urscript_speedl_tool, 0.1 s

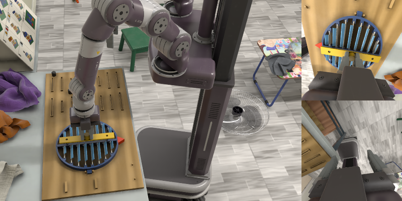R -120 983 1358, 0 100 0, 12 0 99, 94. L -170 1003 815, -1 100 0, -98 -1 -17, 20. Base. Camera 1072, 4 71 70, 100 -5 0

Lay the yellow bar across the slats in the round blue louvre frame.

speedl(in_tool([0.000, 0.000, 0.000, 0.00, 0.00, 0.00]), a=5) # right
rq_move(0) # right
speedl(in_tool([-0.001, 0.012, 0.017, 0.00, 0.00, 0.00]), a=5) # left
rq_move(228) # left
set_base([0.000, 0.000, 0.00])
